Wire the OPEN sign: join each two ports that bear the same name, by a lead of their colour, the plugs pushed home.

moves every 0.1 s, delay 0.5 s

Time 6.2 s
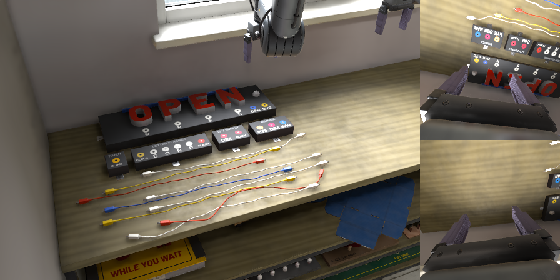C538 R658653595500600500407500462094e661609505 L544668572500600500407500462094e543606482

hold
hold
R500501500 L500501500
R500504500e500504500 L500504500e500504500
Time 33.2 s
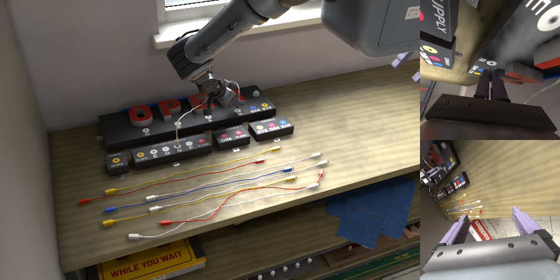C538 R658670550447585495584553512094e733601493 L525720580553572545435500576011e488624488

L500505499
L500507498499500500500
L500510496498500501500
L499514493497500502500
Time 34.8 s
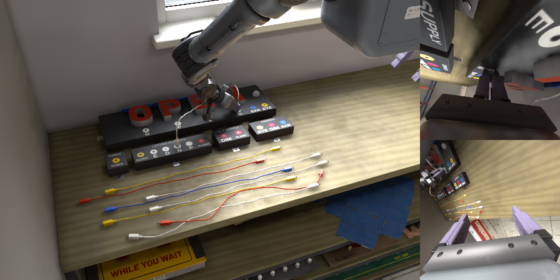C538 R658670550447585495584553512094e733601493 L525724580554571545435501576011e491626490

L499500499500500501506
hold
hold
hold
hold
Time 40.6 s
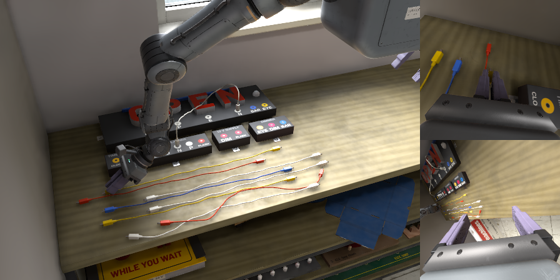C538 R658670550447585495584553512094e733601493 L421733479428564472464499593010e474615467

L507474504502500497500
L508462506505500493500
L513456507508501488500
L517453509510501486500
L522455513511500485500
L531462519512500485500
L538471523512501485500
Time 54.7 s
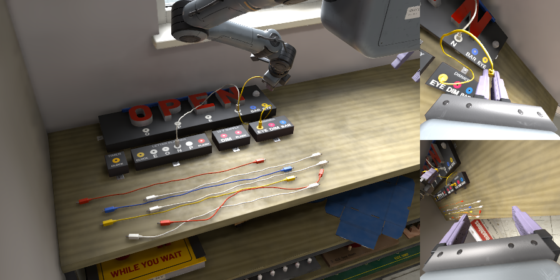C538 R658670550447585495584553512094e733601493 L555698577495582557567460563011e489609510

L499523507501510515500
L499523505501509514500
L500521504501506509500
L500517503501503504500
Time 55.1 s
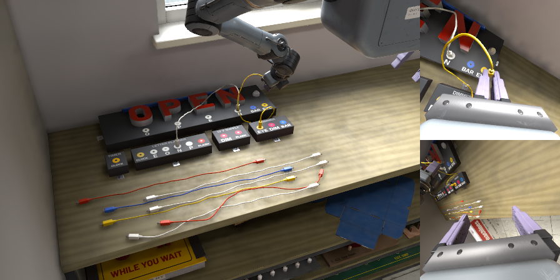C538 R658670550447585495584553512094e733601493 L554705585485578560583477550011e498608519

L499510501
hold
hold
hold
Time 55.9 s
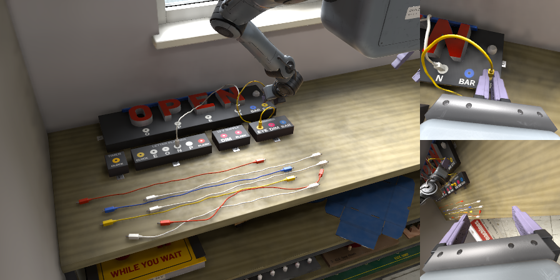C538 R658670550447585495584553512094e733601493 L553720589476572566594500534011e514612525

L500507497499500500500
L500510495498501500500
L499513494497501500500
L499516492496501500500
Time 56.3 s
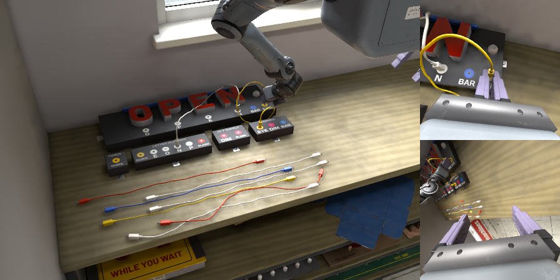C538 R658670550447585495584553512094e733601493 L553721590475572565594500535011e515613525

L499517491495501499500
L499518490
L498519490
L499518490
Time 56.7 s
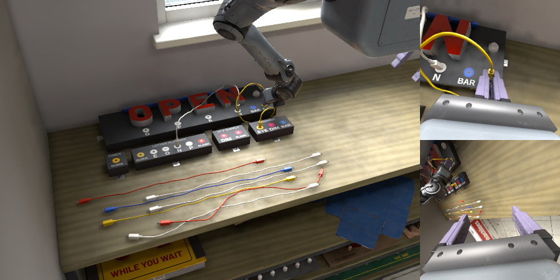C538 R658670550447585495584553512094e733600493 L553723589476571566594500535011e517614525

L499511493496500500500
L500505496497500500500
L500504497498500500500e503499502
hold
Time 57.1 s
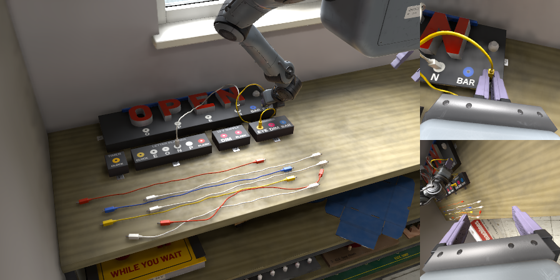C538 R657670550447585495584553512094e733600493 L553724590476571566594500535011e517615524

hold
hold
L500502498499500500500
L500500499499500500510
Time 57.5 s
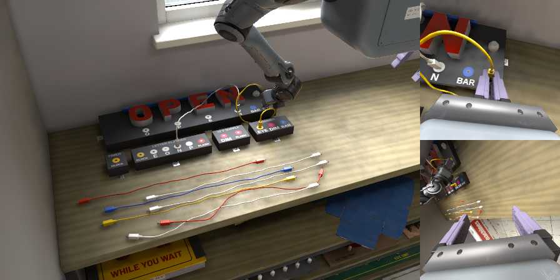C538 R658670550447585495584553512094e733601493 L553725590476571566594500535011e517615524

L500500500500500500506
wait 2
L501498499499499500504
L504489490
L506479482499499499500
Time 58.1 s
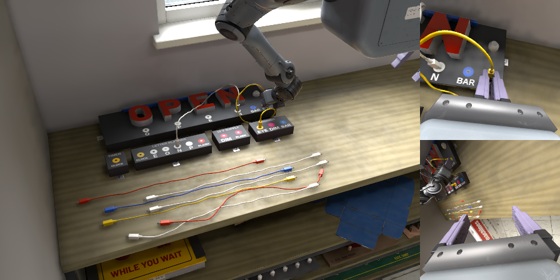C538 R658670550447585495584553512094e733601493 L553724590476571566594500535010e518615525

L505474482498496494500
L505473485495492489500
L504472490494490487500
L503472493494489486500
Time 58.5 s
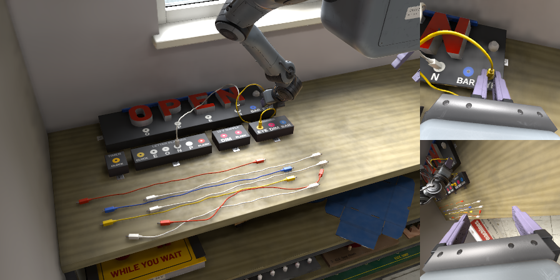C538 R658670550447585495584553512094e733601493 L553724589475571565594500535016e518615525

L501474492493489486500
L499475489493489486500
L497480483494489486500
L494485478494489486500
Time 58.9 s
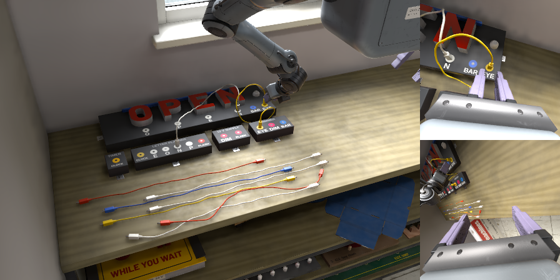C538 R658670550447585495584553512094e733601493 L556715583477575562592495539024e507611522

L493491475493489486500
L492495473493490486500
L493498472493490486500e482499477
L492500472493489486500
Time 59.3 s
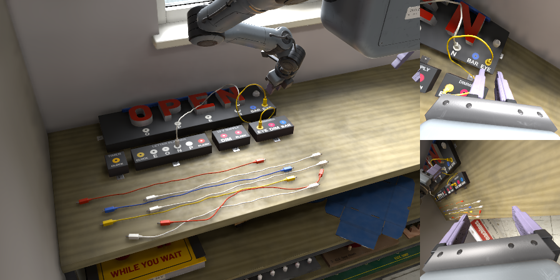C538 R658670550447585495584553512094e733601493 L557701578486586550580480557024e497615512

L492501473493489486500
L492502472493489486500
L492503472494489486500
L492503472494489486500
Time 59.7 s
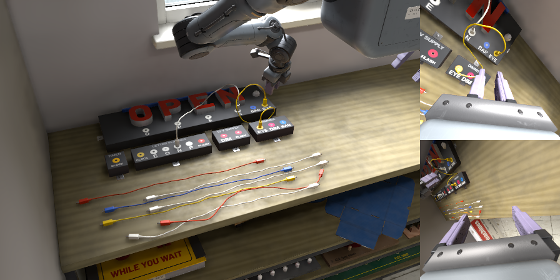C538 R658670550447585495584553512094e733601493 L554696567498592540564471571024e489618500

L492504472493490486500
L493506473493490486500
L493509473494489486500
L493511473494489485500
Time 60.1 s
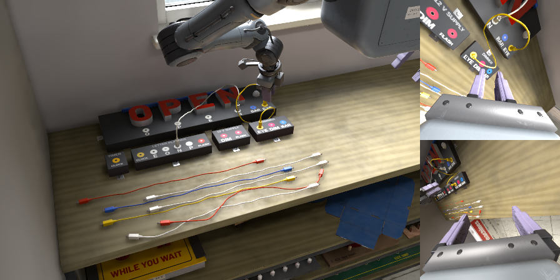C538 R658670550447585495584553512094e733601493 L550697555512594531544467584024e481616489

L493513475493489485500
L494515477493489486500
L495518478494489486500
L496520478494490486500
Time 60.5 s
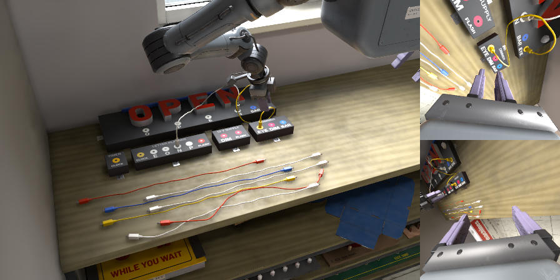C538 R658670550447585495584553512094e733601493 L547699542527593524522469592024e474614475

L496522481494490486500
L496523483493489486500
L497524483493489486500
L498524484494490487500
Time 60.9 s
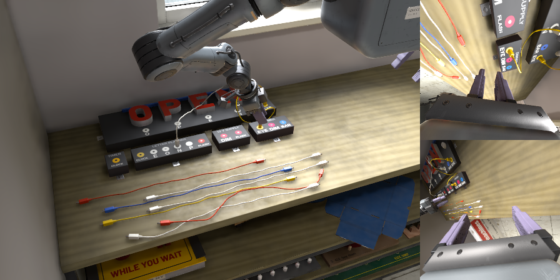C538 R658670550447585495584553512094e733601493 L544704531544587522500476597024e471611463

L498522486495492489500
L498518488497494493500
L498511492499497497500
hold
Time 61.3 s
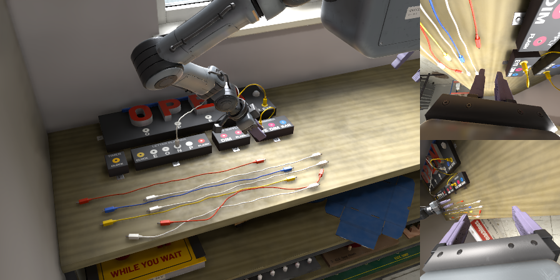C538 R658670550447585495584553512094e733601493 L542712523556580522482486597024e472613456

hold
hold
L503512501500501500493
L504523502500502500500
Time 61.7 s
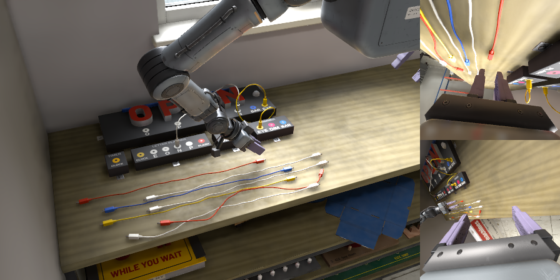C538 R658670550447585495584553512094e733601493 L541723516567570524467500594024e475617453

L505523502
L501517501
L499510500
hold
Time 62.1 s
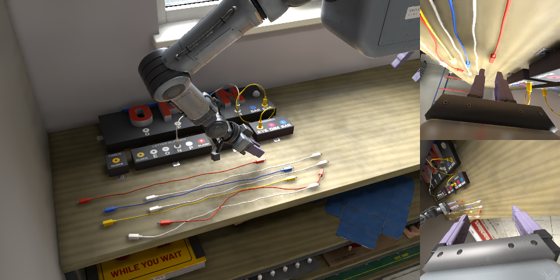C538 R658670550447585495584553512094e733601493 L541724515568569525466500594024e475617453

hold
L500499500499500500482
hold
L500500500
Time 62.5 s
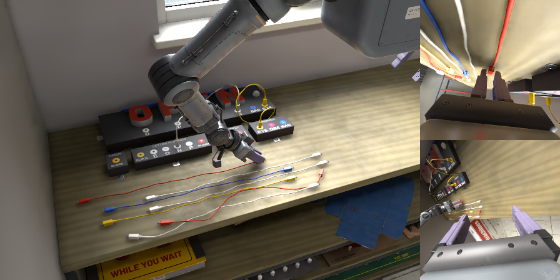C538 R658670550447585495584553512094e733601493 L542733516568569523468500595017e480623457

hold
hold
hold
hold
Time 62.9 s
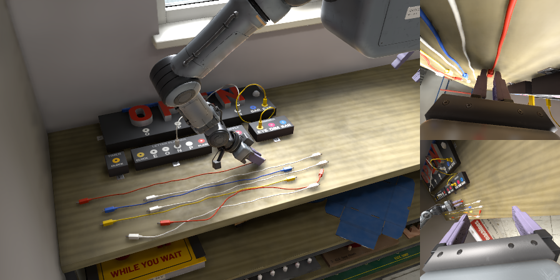C538 R658670550447585495584553512094e733601493 L542734516568569523468501595017e481624458

hold
L499489501501501503500
L498479502501503506500e485484496
L497478503502505510500
L497481504503507514500
L498484503503509516500
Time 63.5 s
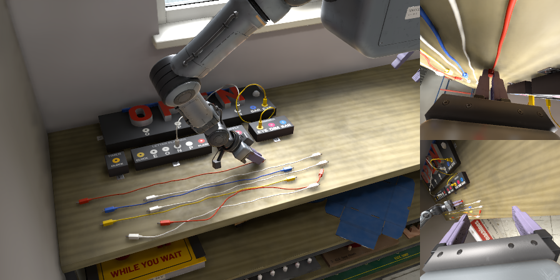C538 R658670550447585495584553512094e733601493 L542734516568569523468501595010e481623458

L496485504503509516500
L494486505503508517500
L492487506503508517500
L492488508503508517500
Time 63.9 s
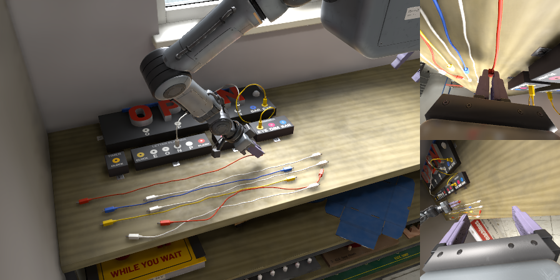C538 R658670550447585495584553512094e733601493 L541726517561577521473495596010e476618456

L491489509503508517500
L491491509503508517500
L490493509503509517500
L489494510503509517500
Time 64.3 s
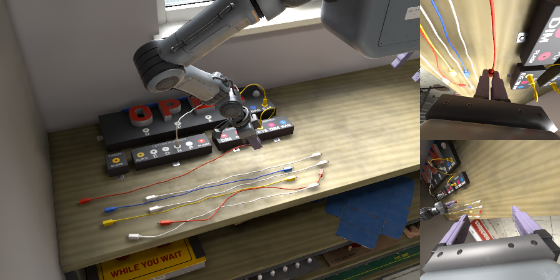C538 R658670550447585495584553512094e733601493 L539719519542589518489485598010e472614457

L488494510503508516500
L488495510503508516500
L487497510503508517500
L488498511503508517500
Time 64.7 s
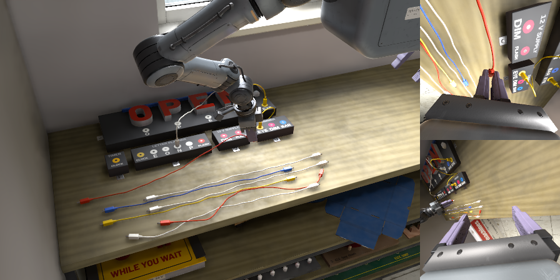C538 R658670550447585495584553512094e733601493 L535715523520596519506480598010e472613461

L488499510503508517500
L487499510503508517500
L486499510503508517500e503499518
L487500511503508517500
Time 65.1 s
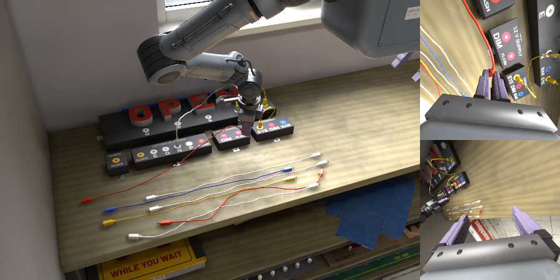C538 R658670550447585495584553512094e733601493 L529713527498598522524479595010e473614466

L487502511504508517500
L488505510503508517500
L488506510503508517500
L489508510503509517500
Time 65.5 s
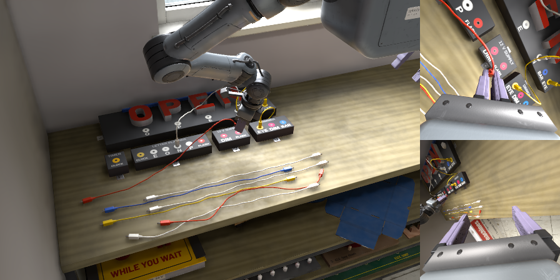C538 R658670550447585495584553512094e733601493 L524712531476593528540483590011e475617471

L489510508503508516500
L490513507502505510500
L493514505501502504500
L496509503
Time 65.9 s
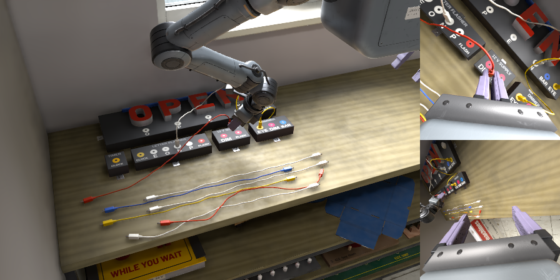C538 R658670549447585495584553512094e733601493 L518713536457583536555492583011e477614483

hold
hold
hold
L500503499
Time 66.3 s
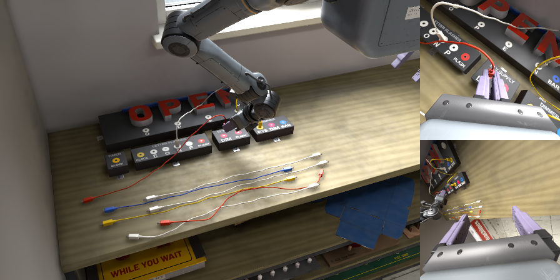C538 R658670550447585495584553512094e733601493 L514718540446572544563500577011e483613498

L500506499
L500506499
L500505499
L500506498499500500500
L502508497498501499500
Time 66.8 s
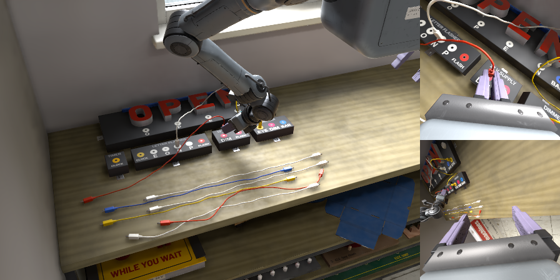C538 R658670550447585495584553512094e733601493 L513720540446572544564500577011e484614499

L503511496497501498500
L504513494
L505514493496501497500
L506514492
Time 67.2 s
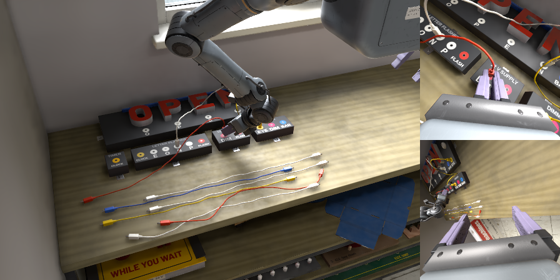C538 R658670550447585495584553512094e733601493 L513722540446572544563500577011e486615500

hold
L505513492
L504509494497500497500
L502504496499500499500
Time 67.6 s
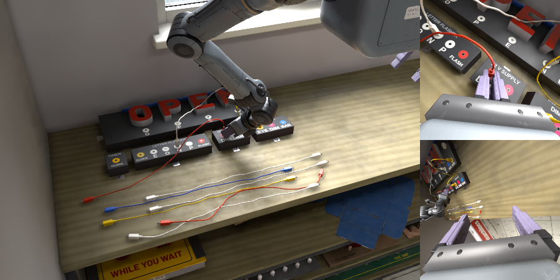C538 R657670550447585495584553512094e733601493 L513724540446572544564501577011e487616501

L502503497
hold
hold
L501502498500500499500
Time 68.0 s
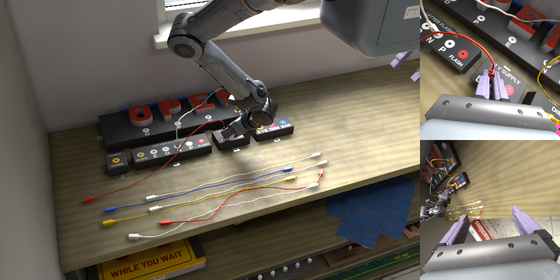C538 R657670550447585495584553512094e733601493 L513724540446572544564501577011e487616501

L501500499500500499510
L501500499500500500506
hold
hold
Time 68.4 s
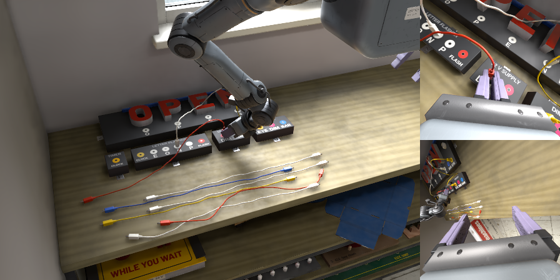C538 R658670550447585495584553512094e733601493 L513724540446571544564501577011e487616501

L501498499500499499504
L507489494
L514478488
L517466486500496502500
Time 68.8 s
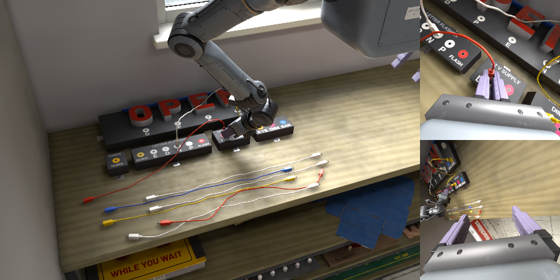C538 R658670550447585495584553512094e733601493 L513724540446571545564500577014e487616501

L514456487501491504500
L501453486501489504500
L486456485501488503500
L468470482501487503500
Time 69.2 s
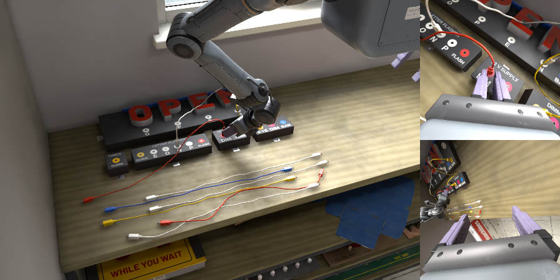C538 R658670550447585495584553512094e733601493 L515721538446572544563500577018e486615500

L455485478501487502500
L450496476501487501500
L449500477500487501500
L450502477500487501500
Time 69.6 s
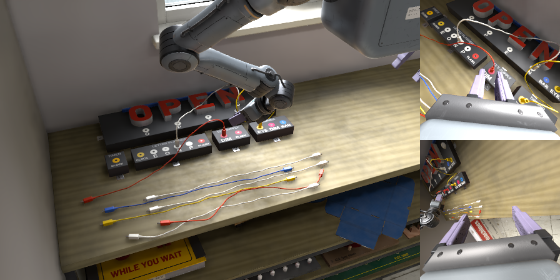C538 R658670550447585495584553512094e733601493 L519702532438569537553501585025e481618487

L449502477500487501500
L449502477500487501500
L450503477500488501500
L452504476501488501500
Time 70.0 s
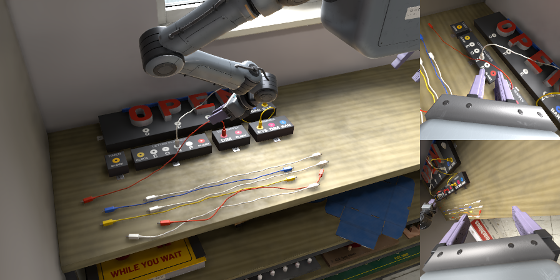C538 R658670550447585495584553512094e733601493 L499696522431568525535502594025e472613472

L452506476501487501500
L453510476500487500500
L454513475500488500500
L455516474500488501500
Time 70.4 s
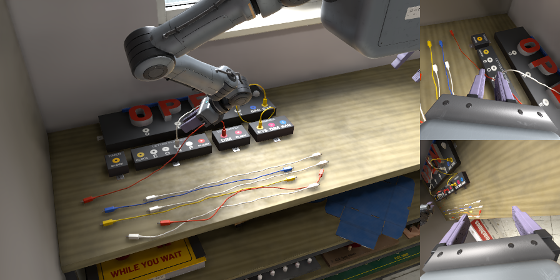C538 R658670550447585495584553512094e733601493 L477697512426567510516502599025e468606457

L456519474501488501500
L458521473501488501500e515515487
L460522472500487501500e516518492
L461523472500487501500
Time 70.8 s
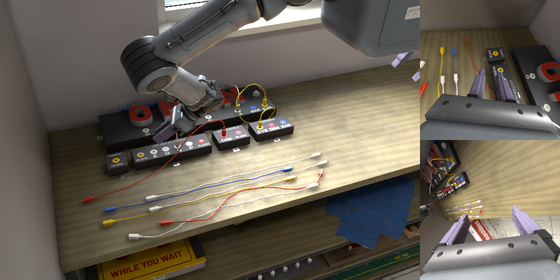C538 R658670550447585495584553512094e733601493 L456701501425566496496502600025e469605442

L460523474501488501500
L461522475500488500500
L464521476500489500500
L471517482501492500500
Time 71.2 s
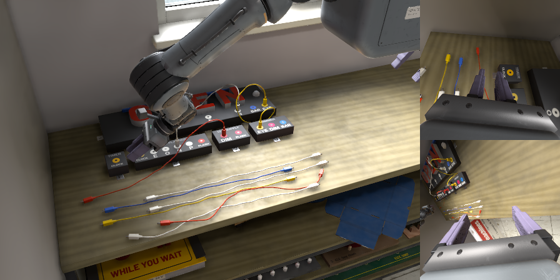C538 R658670550447585495584553512094e733601493 L436710489426565482478501597025e475610434

L480512487500496500500
L490506493
hold
hold
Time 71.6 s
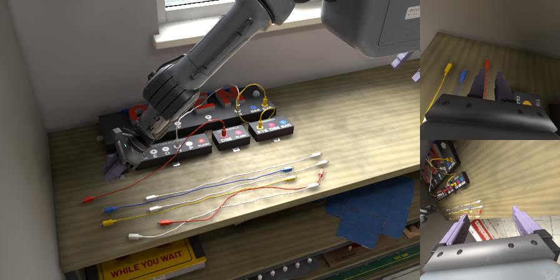C538 R658670549447585495584553512094e733601493 L419720477431565468459501591025e480618436

hold
hold
L494506498500500501493
L488512495
